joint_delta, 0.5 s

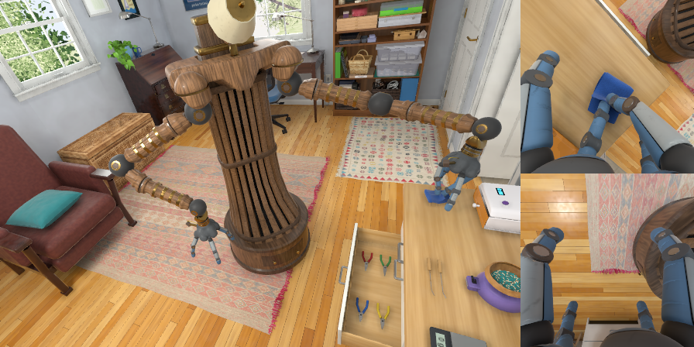R joints 98 74 -145 128 38 -64 -39, 290 -399 517, 0 0 -100, 0 100 0, 195, tips 0 -110 179, 109 0 179, 0 109 179, -109 0 179. L joints 47 75 -68 42 84 -100 40, 791 532 812, -8 -35 -93, -69 -66 30, 0, tips 0 11 182, 116 0 177, -1 -7 182, -117 0 177. Torso joints 190. Camera 1330 -375 1632, -78 23 -58, 39 91 -16

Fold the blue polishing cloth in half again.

R500499499498499501500500t500500500i500500500m500500500r500500500 L560489480646487528604500t500487493i501500499m501514493r499500499 T501
